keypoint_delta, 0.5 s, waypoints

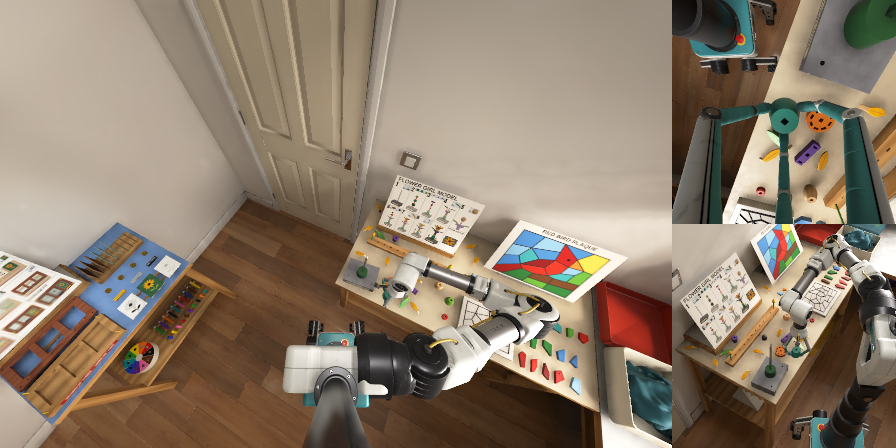R 241 1083 226, 0 100 0, 55 0 84, 42, tips 0 -27 199, 25 14 199, -23 13 199. Base. Camera 1156, 0 87 49, 100 1 0

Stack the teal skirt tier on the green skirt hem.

R465307534517500508483500492t500508498i487493496m513493497 B500500500
